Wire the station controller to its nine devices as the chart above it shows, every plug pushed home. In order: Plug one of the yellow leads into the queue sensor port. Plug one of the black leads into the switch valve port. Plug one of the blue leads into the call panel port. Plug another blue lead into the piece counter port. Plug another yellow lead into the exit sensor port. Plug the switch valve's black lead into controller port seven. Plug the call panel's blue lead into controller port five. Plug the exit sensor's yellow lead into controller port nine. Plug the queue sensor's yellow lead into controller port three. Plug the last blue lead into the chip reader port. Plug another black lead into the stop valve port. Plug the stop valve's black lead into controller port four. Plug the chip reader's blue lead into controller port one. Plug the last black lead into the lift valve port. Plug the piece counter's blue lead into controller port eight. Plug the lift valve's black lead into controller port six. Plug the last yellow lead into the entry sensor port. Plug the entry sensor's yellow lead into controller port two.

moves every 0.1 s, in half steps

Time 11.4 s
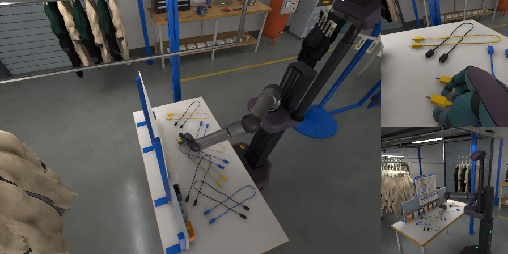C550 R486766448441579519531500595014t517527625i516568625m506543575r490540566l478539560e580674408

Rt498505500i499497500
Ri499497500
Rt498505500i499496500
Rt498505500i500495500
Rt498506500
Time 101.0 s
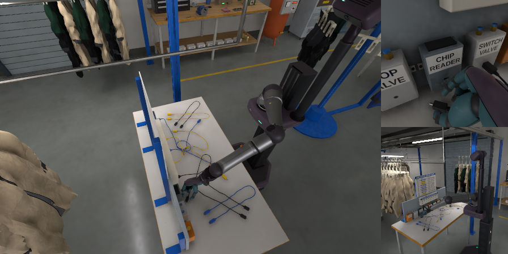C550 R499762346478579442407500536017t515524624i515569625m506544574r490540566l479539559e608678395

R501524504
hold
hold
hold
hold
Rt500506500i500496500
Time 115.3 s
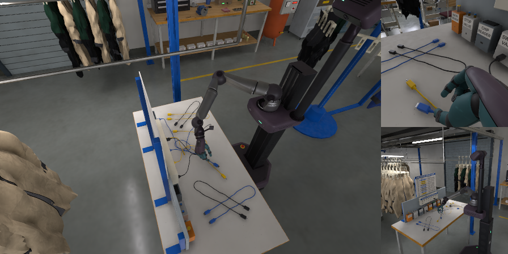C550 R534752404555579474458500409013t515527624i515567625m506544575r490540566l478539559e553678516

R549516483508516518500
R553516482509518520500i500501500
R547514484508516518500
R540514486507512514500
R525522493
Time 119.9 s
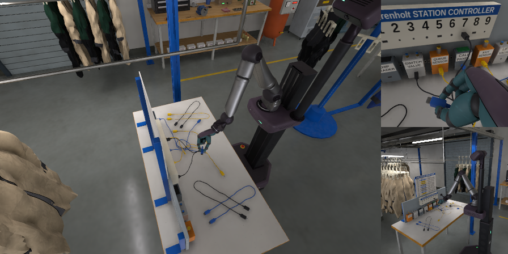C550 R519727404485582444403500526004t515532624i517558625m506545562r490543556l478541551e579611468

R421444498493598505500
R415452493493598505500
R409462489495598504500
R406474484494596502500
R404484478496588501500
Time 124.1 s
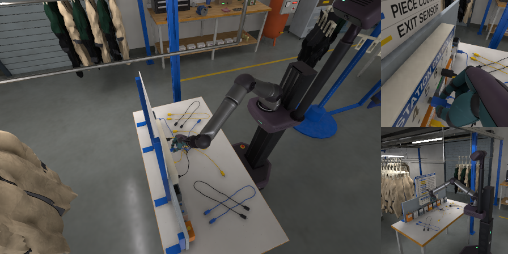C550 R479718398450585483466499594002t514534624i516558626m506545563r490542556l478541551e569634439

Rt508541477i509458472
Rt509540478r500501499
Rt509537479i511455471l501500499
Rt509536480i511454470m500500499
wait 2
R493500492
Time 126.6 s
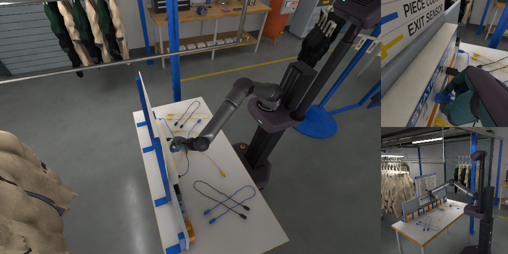C550 R477718395449585484467499594000t511544621i514567626m506545562r490543556l478541551e568638437

R499500515
R500498519
R500498519
Rt508533479i511450472
hold
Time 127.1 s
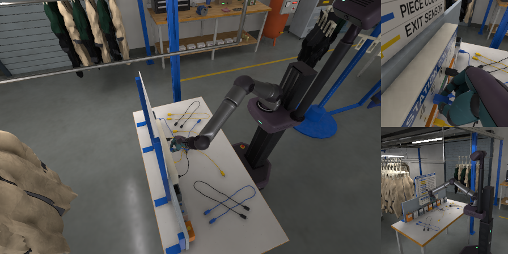C550 R477718396449584482466500594000t513541622i515565626m506545562r490543556l478541551e568635438

Ri510453473
hold
hold
Rt507532481i509456476
R499498509t506529484i508460480
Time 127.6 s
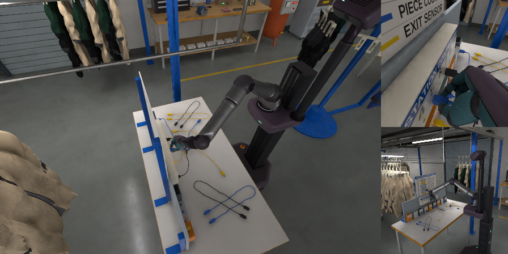C550 R477718397450584482465500594000t512540622i516564626m506545562r490543556l478541551e568635439

R496498508t506526487i507463483
R495498504t506525488i506467486
R493498498t506525489i506470487
R492500496t505525489i505472488
R492500496t506524490
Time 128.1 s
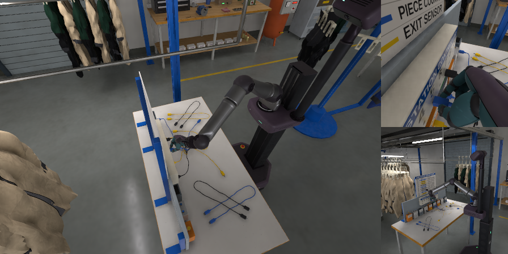C550 R477717397450585482466500594001t511537622i515561626m506545562r490543556l478541551e568636439

Rt506523491i505473489
hold
Rt507522491i505474489
hold
hold
R497500492i505474490
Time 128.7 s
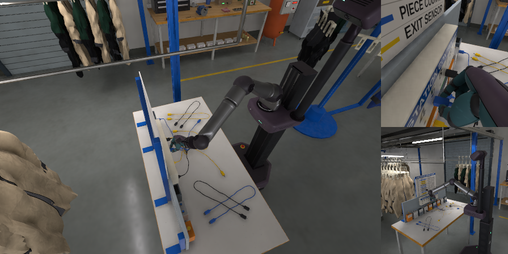C550 R477717397450585483466499594001t510537622i515562626m506545562r490543556l478541551e568636438

R501500489
R500500483t508523491
R500500481t508524489
hold
Rt506522490i505471489
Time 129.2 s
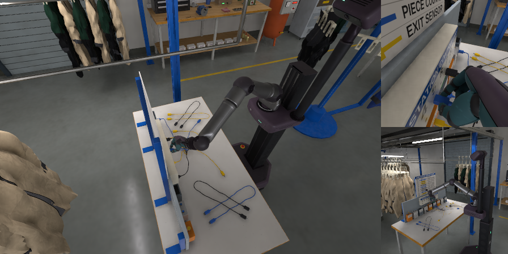C550 R477717396450585483467499594000t512540622i515564627m506545562r490543556l478541551e568637437

hold
hold
R499500496
R501498504t505520491i504469487
R502498506
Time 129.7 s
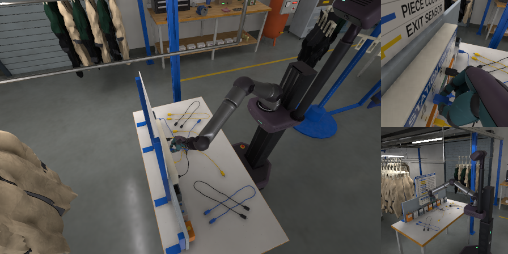C550 R477718396449585483467499594000t513540622i515564627m506545562r490543556l478541551e568637437

R503498508
Ri505471489
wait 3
R501498502t503517493i503478492
R498498501t501506498i501493498
Rt500499500i500501500
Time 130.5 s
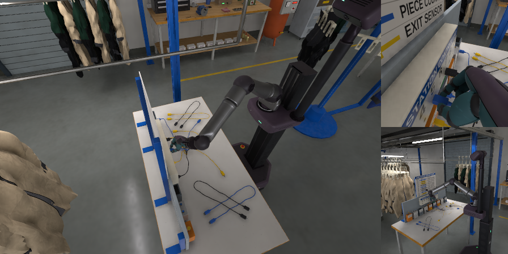C550 R477718396449584482466499594001t513538623i516564627m506545562r490543556l478541551e568636438

R501496504t500497500i499503500
R518478509500494500500t500495500i499504500
R539460516498486501500t501491501i499504499m500499505r500498504l500500503
R569452521499466503500t502493501i500501498m500499504l500499503
R594460527499448503500m500499508r500498507l501498506
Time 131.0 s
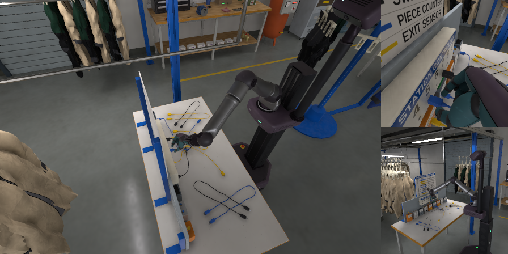C550 R482713397450584478459500591011t514530623i515568626m506544566r490541559l478541553e572628442

R613484527497432503500t501498501i500498500m500500505r500500504l500499504
R624508527497422503500m500501504r500500504l500500503
R626530522497420503500i500498500m500500502l500500502
R623546519498420501500m500500502r500500502
R618558516497422499500m500500502r500500502e518470551
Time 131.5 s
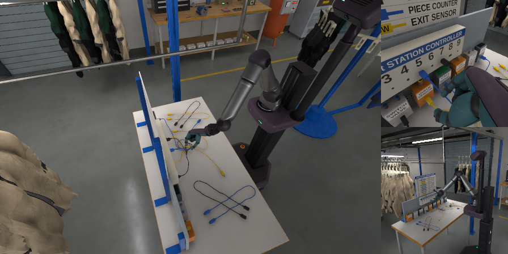C550 R504714400464582455421498561012t515527624i516566626m507544572r490541564l478540558e585610455

R611568516497424497500m500500502l500500501e477494574
R610572511497424497500r500499501e439520599
R610580506495420498500l501500501e413546617
R612584499494416500500e397572624
R612590493492414501500e389598627
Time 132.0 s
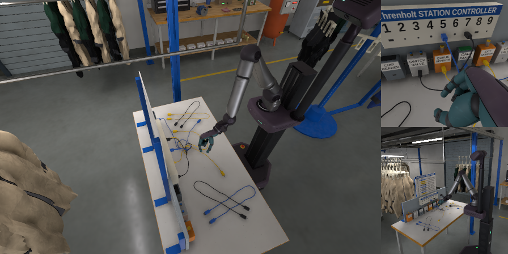C550 R526729402493582443401500513012t515527624i516566625m507544574r490540566l479540559e575613472

R608592488492414501500
R595590482491422499500
R579586479492430501500
R560574477494446500500
R541560477494464502500
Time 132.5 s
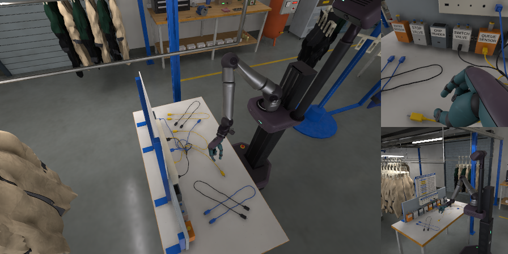C550 R546747398523580444407501462012t515527624i516566625m507544574r490540566l479540559e557636490

R524538483496480501500
R512522492498490501500
hold
R502502499
hold
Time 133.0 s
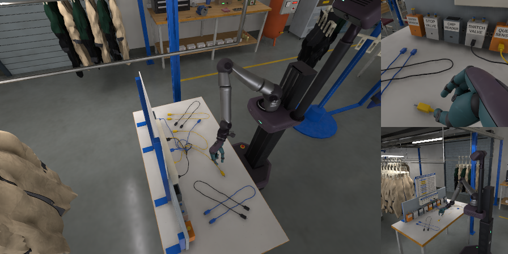C550 R549752396528579445411500454012t515527624i516566625m507544574r490540566l479540559e554643492

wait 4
R500500500
hold
hold
hold
R507508491t500497500i499503500
R512520481
R518530473
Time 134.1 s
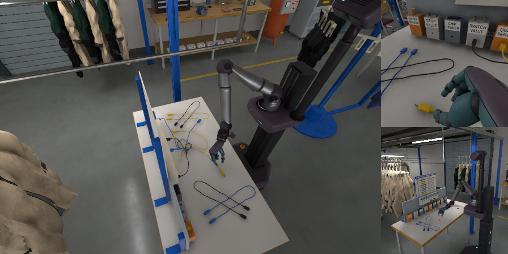C550 R550753395528579445411500454015t515525624i515568626m507544574r490540566l479540559e553644490

R521536468i500501500
R521540468
R521542469
R516540473
R514538478
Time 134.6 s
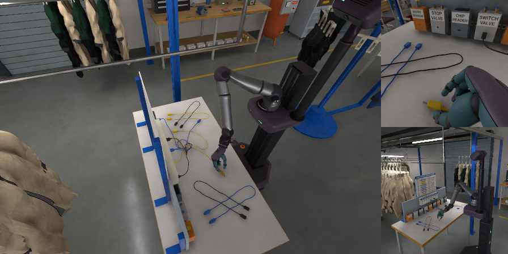C550 R553761388528579445411500454016t515525624i515569626m507544574r490540566l479540559e549651482

R510530486
R506522494
hold
hold
hold
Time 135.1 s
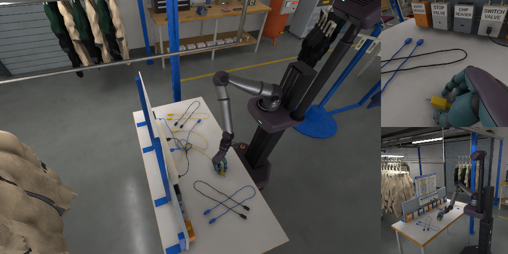C550 R554766386528579445411500454016t515525624i515569626m507544574r490540566l479540559e548656479

hold
Rt500505500i500494500
hold
Rt500505500i500494500
Rt500504500i501494500
Rt500504500i501494500
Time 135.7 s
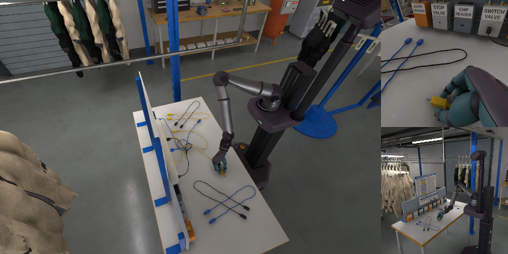C550 R554766386528579445411500454008t515530624i515563626m507544574r490540566l479540559e548656479

Rt500504500i501494500
Rt500502499i500497499
Rt501508498i501491497m500500499r500500498l500500499
Rt501514495i502486494m500500497r500500497l500500497
Rt502516495i503485494r500500497
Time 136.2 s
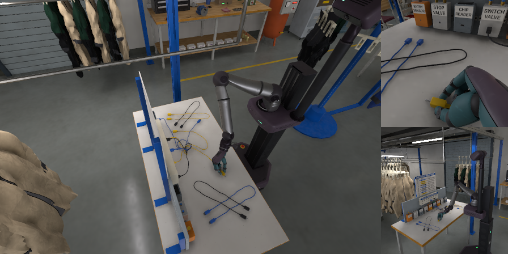C550 R554766386528579445411500454004t515532624i516558625m507544573r490540564l479540558e548656479

Rt502517495i503485495m500500497r500500497l501500498
Ri503485495m500500497r500500497l501501498
Rm500500497r500500497l501501498
Rt501515495i501484494m500500497r500500497l500500498
Rm500500497r500500497l500500498
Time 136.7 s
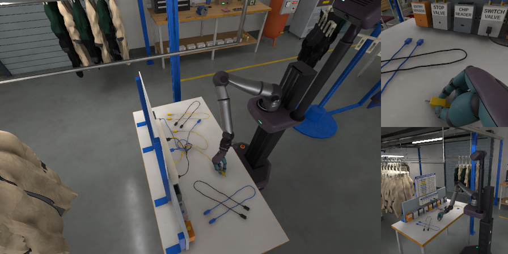C550 R554766386528579445411500454003t515533624i517559626m507544568r490540560l479540554e548656479

hold
R499482504500504500500t502515495i503484494m500500497r500501498l500501498
R493454511500510500500
R481422526500524500500
R463398545500542500500m500501498r499501499l500501499
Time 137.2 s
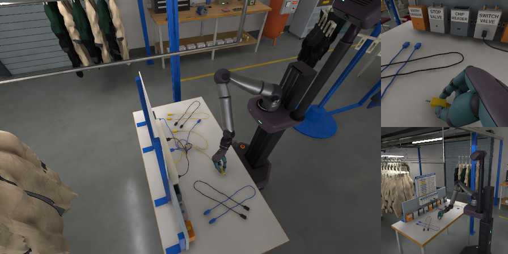C550 R553760388525579444409500458003t515533624i516558626m507544564r490541557l479541552e550650479

R444388566500556500500
R426388581500568500500
R415396591500572500500r500502499
R406404596500576500500
R401414598500578500500e577408501
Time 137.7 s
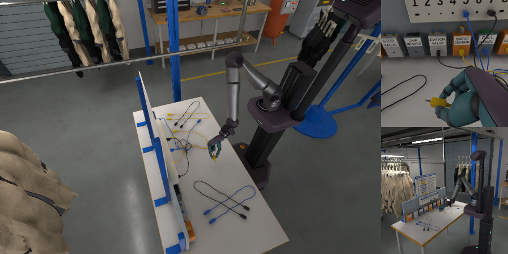C550 R538740402500579439400500500004t515533624i516558626m507545563r490543556l478542551e564625481

R395420600498578501500e572422494
R390426597500578500500e565436486
R385432595501578502500e558448478
R381436592500578500500e543464472
R376442589500580500500e526480472
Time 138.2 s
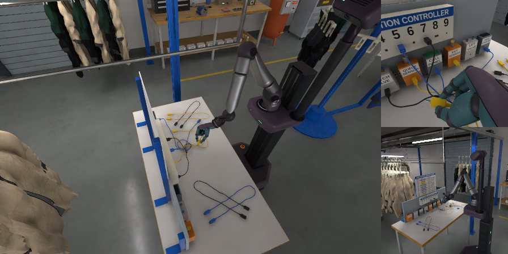C550 R515726421469579447414500551004t515533624i516558626m507545563r490543556l478542551e576612479

R370448583500580500500
R363456575500578500500
R363466562500574500500
R366476548500568500500t503515495
R381488530500556500500
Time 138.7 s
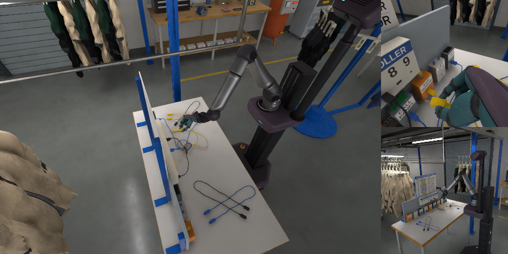C550 R490718435448578467446500584004t515533624i516558626m507545563r490543556l478542551e573615473

R401498513500538500500
R429504501500522500500
hold
hold
hold
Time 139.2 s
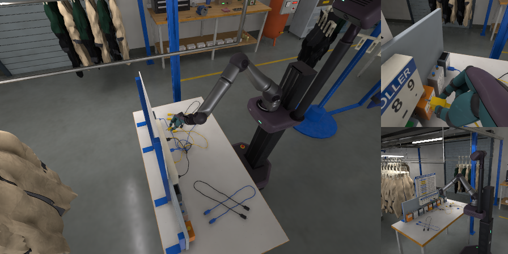C550 R473717438442579479466500594004t516533624i516558626m507545563r490543556l478542551e566623470

R499498503
hold
hold
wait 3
R496498499499504498500
R489498498501506497500
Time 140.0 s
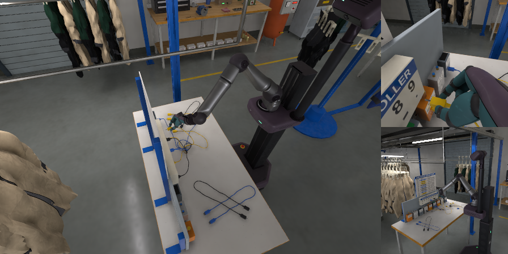C550 R473717438442579479466500594004t516533624i516558626m507545563r490543556l478542551e565624470

R484498497501508496500
R482498496502508495500
R484500497
R484498495
R486498496
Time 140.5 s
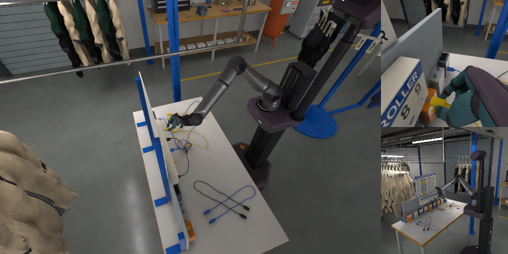C550 R469717437443580483471500596004t516533624i516558626m507545563r490543556l478542551e563627468

R488498496
R489498498
R490498497
hold
hold
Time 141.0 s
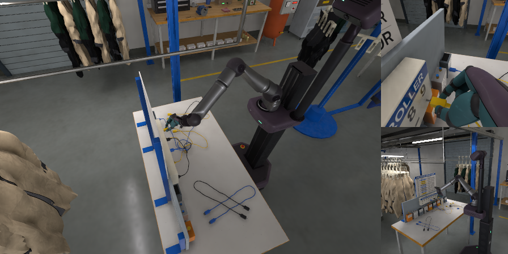C550 R467717436443581483471500596004t515533624i516558626m507545563r490543556l478542551e562629467

hold
hold
R497500497t503524491i504475489m500500501
R492500494t505532485i506467482
R489500493t505533485
R489500491i507466481
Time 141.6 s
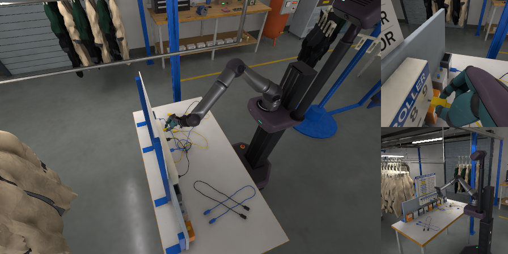C550 R466717436443581483471500596002t515534624i516558626m507545563r490543556l478542551e561630467

R491500493m500500499
R494500494
hold
hold
hold
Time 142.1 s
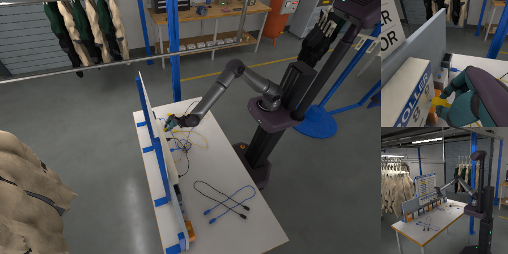C550 R465718435443581483471500596002t514534624i516558626m507545563r490543556l478542551e561631466

R494498494
R489498491
R486498490
R483500489
R483500489
Rt507532485
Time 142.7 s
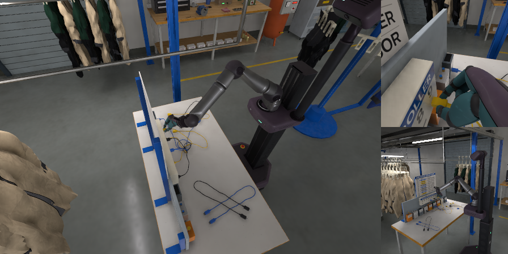C550 R464717435443581483471500596002t514534624i516558626m507545563r490543556l478542551e560632466

hold
hold
R498500494
R502498499
R506498500
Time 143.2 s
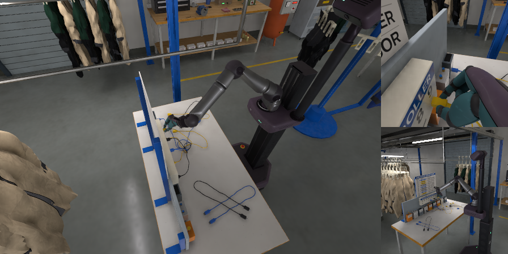C550 R464718435443581483471500596002t514534624i516558626m507545563r490543556l478542551e560632466

R507498502
R507498502
hold
hold
hold
